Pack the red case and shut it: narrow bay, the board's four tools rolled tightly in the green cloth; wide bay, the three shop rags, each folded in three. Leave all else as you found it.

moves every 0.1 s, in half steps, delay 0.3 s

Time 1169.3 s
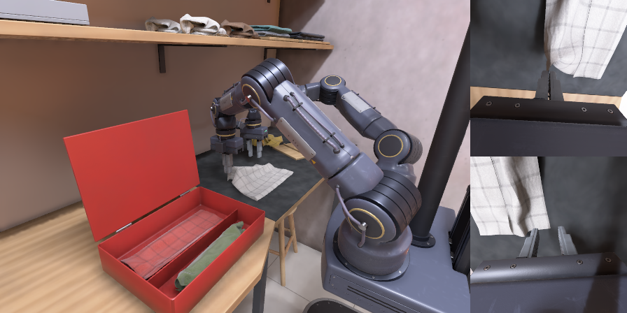C523 R526613515510599493418512556039e598541513 L499609465506600496582493444001e520524399

hold
hold
hold
hold
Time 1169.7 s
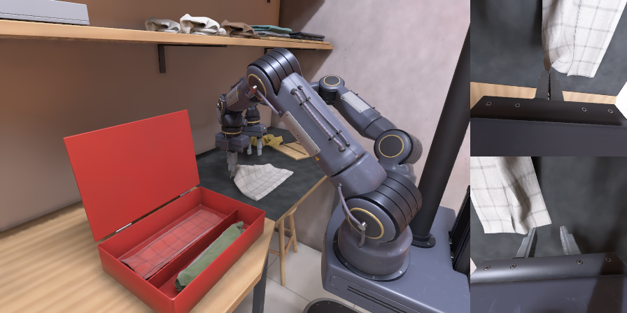C523 R526611515512599492418514556040e596541512 L502607463503600498583496444001e523519395

R502500496501498502500 L501500497498500501500
R505512489503490505500 L502502499493500504500
R507526481504484507503 L502506503487500509500
R507534478504480509500 L503508505485500510500
R507534481504480509500 L501508504486502512500
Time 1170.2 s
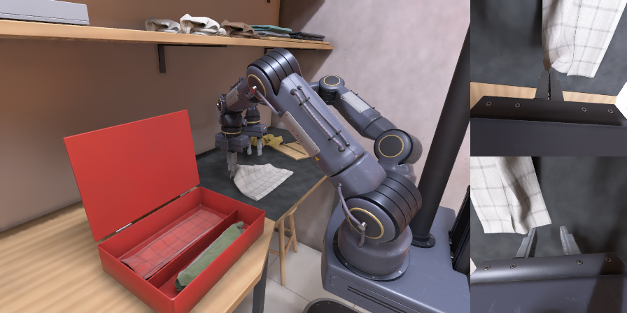C523 R526611515511599492418514556040e596541513 L502607463503600498583496444001e523519395

R507530481506482508500 L501508504485502513500
R506528484506484508500 L499508503483500511500
R505520489
R501512494501496502500e502512506
